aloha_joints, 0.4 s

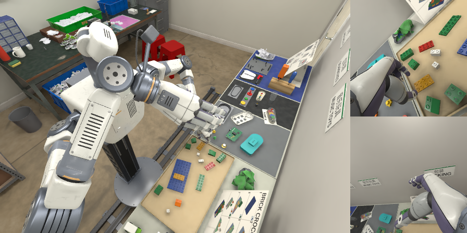R joints 112 29 -53 105 -104 88 -71, 485 6 724, 21 76 -62, 97 -24 4, 96, tips 15 -12 123, 21 106 124, 4 106 125, -13 107 122, -28 104 102. L joints -5 72 -35 123 18 -45 58, 398 318 68, 0 0 -100, -99 11 0, 26, tips 15 -18 124, 15 -75 126, 6 -43 74, -10 -40 66, -22 -39 60. Torso joints 803. Base. Camera 610 -297 1052, -37 53 -77, 82 57 0
[-0.081, 1.251, -0.616, 2.146, 0.309, -0.778, 1.010, 0.27, 0.015, -0.018, 0.124, 0.015, -0.075, 0.126, 0.006, -0.043, 0.074, -0.010, -0.040, 0.066, -0.022, -0.039, 0.060, 1.953, 0.504, -0.926, 1.826, -1.824, 1.540, -1.244, 1.00, 0.015, -0.012, 0.123, 0.021, 0.106, 0.124, 0.004, 0.106, 0.125, -0.013, 0.107, 0.122, -0.028, 0.104, 0.102, 0.803, 0.000, 0.000, 0.000]

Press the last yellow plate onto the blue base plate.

[-0.098, 1.239, -0.608, 2.126, 0.284, -0.776, 1.037, 0.27, 0.015, -0.018, 0.124, 0.015, -0.075, 0.126, 0.005, -0.043, 0.074, -0.011, -0.040, 0.066, -0.021, -0.039, 0.059, 1.953, 0.504, -0.926, 1.826, -1.824, 1.541, -1.244, 1.00, 0.015, -0.012, 0.123, 0.021, 0.106, 0.124, 0.004, 0.106, 0.125, -0.013, 0.107, 0.122, -0.028, 0.104, 0.102, 0.803, 0.000, 0.000, 0.000]
